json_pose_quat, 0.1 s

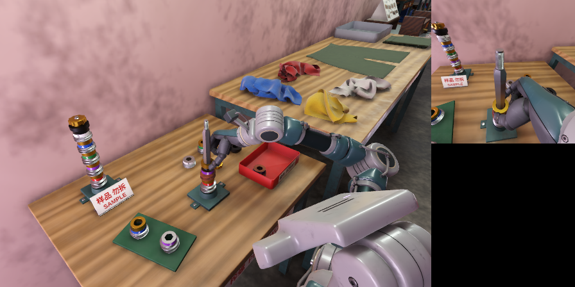R 475 -282 140, 29 49 -82, 86 -51 0, 20, tips 15 23 124, 14 71 125, 7 44 70, -10 40 62, -21 40 56. Camera 96 197 619, 49 -66 -56, -81 -59 -1
{"arm": {"position": [0.475, -0.282, 0.140], "rotation": [0.147, -0.828, -0.475, -0.259], "gripper": 0.020, "thumb": [0.015, 0.023, 0.124], "index": [0.014, 0.071, 0.125], "middle": [0.007, 0.044, 0.070], "ring": [-0.010, 0.040, 0.062], "little": [-0.021, 0.040, 0.056]}}

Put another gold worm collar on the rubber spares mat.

{"arm": {"position": [0.475, -0.282, 0.187], "rotation": [0.146, -0.828, -0.476, -0.259], "gripper": 0.005, "thumb": [0.016, 0.042, 0.119], "index": [0.017, 0.051, 0.120], "middle": [0.007, 0.044, 0.067], "ring": [-0.010, 0.040, 0.059], "little": [-0.021, 0.040, 0.054]}}
